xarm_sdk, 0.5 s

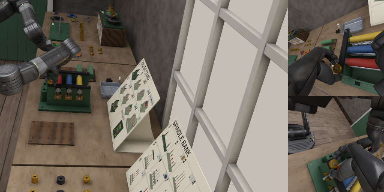R 525 -85 139, 0 1 -100, -59 81 0, 33, tips 15 23 124, 24 71 125, 7 71 125, -10 40 65, -21 39 59. L 526 70 138, 0 0 -100, -81 -58 0, 33, tips 15 -23 125, 23 -71 125, 6 -71 126, -10 -40 66, -22 -39 60. Base. Camera 559 -1701 918, 22 87 -45, 97 -17 15
right.set_servo_cartesian([525.0, -85.1, 139.1, 179.8, 0.3, -143.8])
right.set_gripper_position(290)
right.move_thumb(14.6, 23.0, 124.4)
right.move_index(24.0, 70.5, 125.5)
right.move_middle(6.7, 71.0, 125.4)
right.move_ring(-9.9, 40.0, 65.3)
right.move_little(-21.2, 38.9, 59.4)
left.set_servo_cartesian([526.4, 69.7, 137.5, 179.9, -0.2, -54.3])
left.set_gripper_position(293)
left.move_thumb(15.0, -23.0, 124.6)
left.move_index(23.5, -70.9, 125.5)
left.move_middle(6.0, -71.1, 125.7)
left.move_ring(-9.7, -40.3, 65.7)
left.move_little(-21.7, -38.9, 59.7)
base.move(0.0, 0.0, 0.0)

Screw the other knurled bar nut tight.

right.set_servo_cartesian([524.4, -86.1, 138.8, 180.3, -0.2, -140.6])
right.set_gripper_position(240)
right.move_thumb(14.6, 26.5, 124.4)
right.move_index(24.0, 66.0, 125.5)
right.move_middle(6.7, 67.5, 125.4)
right.move_ring(-9.9, 40.1, 65.8)
right.move_little(-20.9, 38.9, 59.4)
left.set_servo_cartesian([524.9, 69.7, 138.7, 179.8, 0.5, -50.5])
left.set_gripper_position(232)
left.move_thumb(15.0, -27.5, 124.6)
left.move_index(23.5, -66.9, 125.5)
left.move_middle(6.0, -66.6, 125.7)
left.move_ring(-9.7, -40.4, 66.2)
left.move_little(-21.5, -38.7, 59.7)
base.move(0.1, 0.1, 0.0)
